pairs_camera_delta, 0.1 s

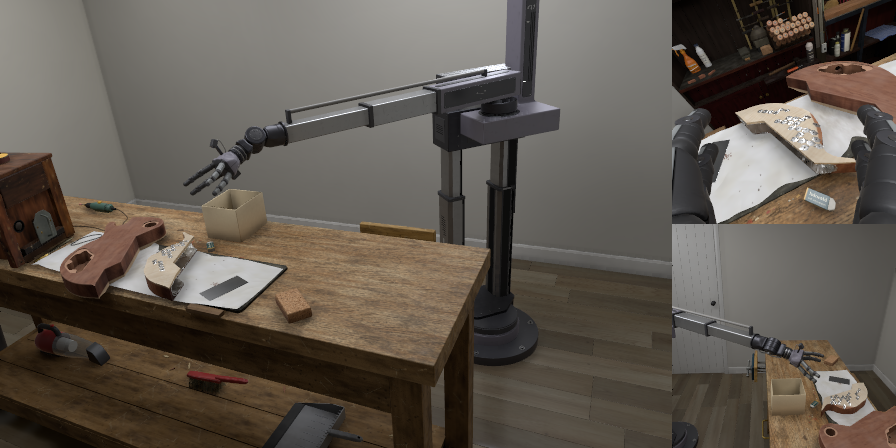R -415 -112 1702, -60 66 -46, -64 -5 77, 126, tips 18 -74 147, 18 74 147, -18 74 147, -18 -74 147. Camera 785, -10 -90 -42

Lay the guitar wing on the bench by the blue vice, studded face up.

position x=-19 y=+8 z=-43 rotation rx=-5.2 ry=+7.5 rz=+1.7 thumb thumb_x=+0 thumb_y=-1 thumb_z=+0 index index_x=+0 index_y=+0 index_z=+0 middle middle_x=+0 middle_y=+0 middle_z=+0 ring ring_x=+0 ring_y=+0 ring_z=+0
